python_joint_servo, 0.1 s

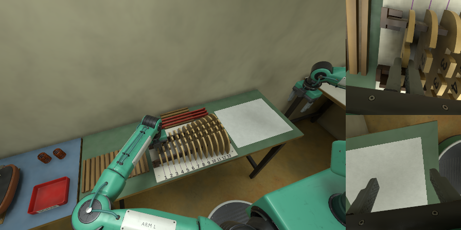R joints 132 71 -124 113 -76 91 -52, 493 -411 981, 0 0 -100, -100 1 0, 82. L joints 102 64 -105 106 94 -85 41, 551 374 882, 0 0 -100, -1 -100 0, 8. Torso joints 530. Base. Camera 106 392 1646, 63 -17 -76, -31 -95 -5
right.servo_j([2.304, 1.238, -2.165, 1.967, -1.325, 1.587, -0.899])
right.gripper.move(0.082)
left.servo_j([1.784, 1.121, -1.835, 1.855, 1.639, -1.476, 0.713])
left.gripper.move(0.008)
torso.move(0.530)
base.move(0.000, 0.000, 0.000)

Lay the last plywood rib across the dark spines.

left.servo_j([1.783, 1.119, -1.835, 1.855, 1.639, -1.475, 0.715])
left.gripper.move(0.015)
